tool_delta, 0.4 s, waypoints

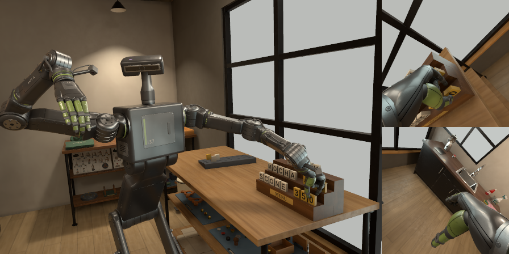R -336 101 813, 0 100 0, 61 0 -80, 96, tips 15 -12 123, 21 106 124, 4 106 125, -13 107 122, -28 104 102. L 469 463 1070, -4 97 23, -94 5 -35, 16, tips 15 -24 124, 15 -68 125, 7 -43 69, -10 -40 61, -21 -39 56. Base. Camera 566, -1 15 99, 100 6 0

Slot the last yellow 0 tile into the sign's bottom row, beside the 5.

R501500500500500500500t500500500 L496512449499500499503t500502500i500497500m499500505r500500503l500500502 B500500500
